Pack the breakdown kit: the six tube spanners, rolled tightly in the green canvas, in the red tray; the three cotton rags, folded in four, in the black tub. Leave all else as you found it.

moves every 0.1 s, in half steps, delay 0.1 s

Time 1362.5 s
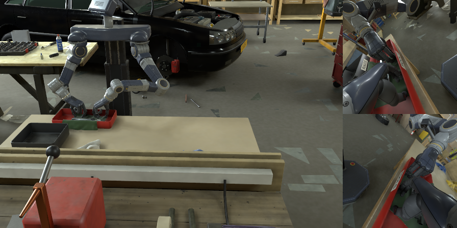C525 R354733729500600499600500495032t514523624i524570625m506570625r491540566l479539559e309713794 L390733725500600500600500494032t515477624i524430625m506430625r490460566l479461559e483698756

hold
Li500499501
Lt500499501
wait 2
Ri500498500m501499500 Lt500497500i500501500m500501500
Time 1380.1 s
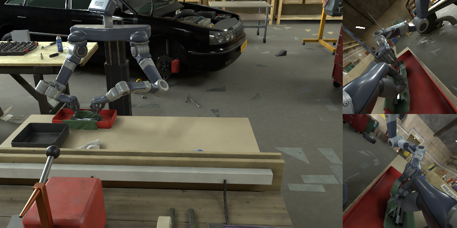C525 R355719714533594498594466494000t516543624i523553624m506547625r490543556l478542551e307708783 L386720712467594502594533494000t514458624i523445625m509445626r490457556l478458551e481700757

R500496494 L501496496m496515492
R500498497499500499500 L501496499500498503500
hold
L501498501500500500500m503513493
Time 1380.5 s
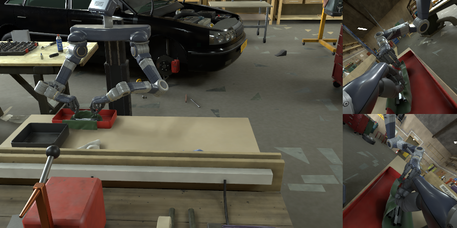C525 R355719713534594497594465495000t516543624i523553624m506547625r490543556l478542551e306708783 L386719711465594502594535495000t513456623i523445625m501447625r490457556l478458551e481700758

hold
hold
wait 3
R503496503
hold
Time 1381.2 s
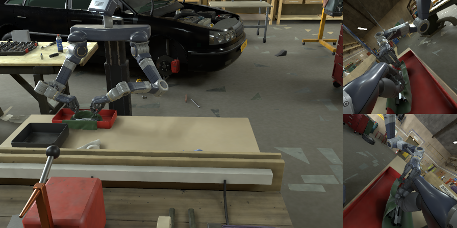C525 R355719713534594497594465494000t516543624i523553624m506547625r490543556l478542551e306708783 L386719711466594502594534495000t513456623i523445625m502447625r490457556l478458551e481700757

hold
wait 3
R500498500501500499500 L501496501
R500496497 L501496499500500503500
R500494497500500497500 L500494497
